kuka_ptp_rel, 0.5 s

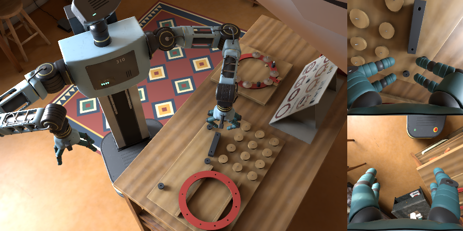R joints 89 72 -69 133 103 -104 -27, 356 -240 215, 0 0 -100, 0 100 0, 112, tips 19 -66 131, 19 66 131, -19 66 131, -19 -66 131. L joints 39 77 -42 117 79 -92 87, 415 348 82, 0 1 -100, -61 -79 -1, 35, tips 19 26 110, 19 -25 109, -19 -25 110, -19 25 109. Torso joints 640. Base. Camera 1077 -71 1248, -56 17 -81, 39 92 -7

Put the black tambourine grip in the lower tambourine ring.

R: PTP_REL {A1 0.08, A2 0.04, A3 0.08, A4 0.14, A5 0.13, A6 -0.06, A7 0.12}
L: PTP_REL {A1 1.08, A2 -9.03, A3 -6.09, A4 -5.62, A5 -7.09, A6 2.01, A7 -1.96}
L: GRIP(34.4)
